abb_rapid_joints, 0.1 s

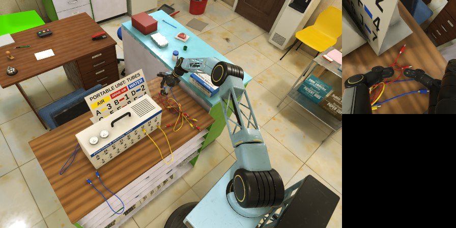R joints 41 78 21 55 10 44 -3, 897 -358 98, 33 33 -88, 75 -67 3, 22, tips 0 -24 158, 30 123 159, 0 21 160, -30 125 157. Torso joints 782. Base. Camera 147 449 1303, 36 -47 -80, -70 -71 9
MoveAbsJ [40.5,78.4,21.0,54.7,10.4,44.0,-2.8], vmax, fine, tool0;
g_MoveTo 21.7;
Set_thumb [0.0,-23.9,158.2];
Set_index [30.3,122.8,158.7];
Set_middle [0.0,21.1,159.8];
Set_ring [-30.3,124.8,156.7];
Set_torso [782.0];
Set_base [0.0,0.0,0.0];

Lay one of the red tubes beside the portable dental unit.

MoveAbsJ [43.3,82.4,24.9,53.7,12.3,42.3,-7.6], vmax, fine, tool0;
g_MoveTo 21.8;
Set_thumb [0.0,-23.7,158.2];
Set_index [30.3,125.3,156.3];
Set_middle [0.0,21.8,160.1];
Set_ring [-30.3,125.0,156.5];
